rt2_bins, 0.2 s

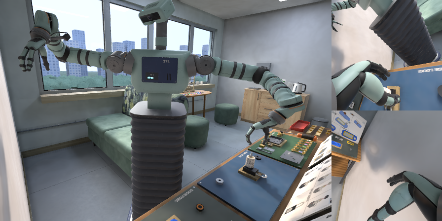R 358 -431 399, 0 0 -100, 100 0 0, 81, tips 13 -10 103, 18 89 104, 3 90 105. L 296 446 118, 0 0 -100, 10 100 0, 46, tips 13 -10 105, 20 -68 105, 5 -68 106. Base. Camera 989 58 421, -97 -2 -25, -3 100 4

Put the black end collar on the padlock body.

0 128 128 128 128 128 128 0 128 128 128 128 128 128 128 128 128 104 148 106 128 127 136 109 128 128 128 128 128 128 128 128 128 128 128 128
